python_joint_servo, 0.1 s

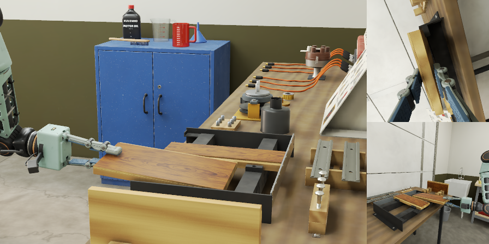R joints 30 68 24 135 -17 -98 68, 571 -11 81, 100 -1 -9, -8 8 -99, 26. Torso joints 389. Base. Camera 1087 -1216 521, -26 93 -26, 96 27 0
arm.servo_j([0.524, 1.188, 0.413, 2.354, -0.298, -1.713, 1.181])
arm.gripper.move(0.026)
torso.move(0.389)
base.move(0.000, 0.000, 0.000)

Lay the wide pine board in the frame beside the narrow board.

arm.servo_j([0.524, 1.186, 0.414, 2.355, -0.296, -1.711, 1.181])
arm.gripper.move(0.000)
